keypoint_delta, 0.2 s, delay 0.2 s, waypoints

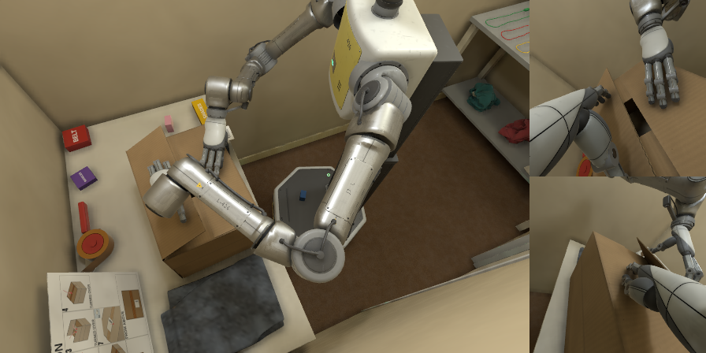R -132 871 558, -2 99 -14, -15 -15 -98, 39, tips 31 105 99, 29 155 104, 5 165 110, -19 156 105. L -242 802 388, 0 100 1, 48 1 -88, 104, tips 6 39 114, 27 -143 111, 6 -142 112, -11 -143 108. Base. Camera 1886, 2 87 49, 100 -2 0

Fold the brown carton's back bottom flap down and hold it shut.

R499506499500501512497501496t498491511i500500500m500498503r500500500 L499502501501499497502502498t500502499i504503502m500501501r500500500 B501500500
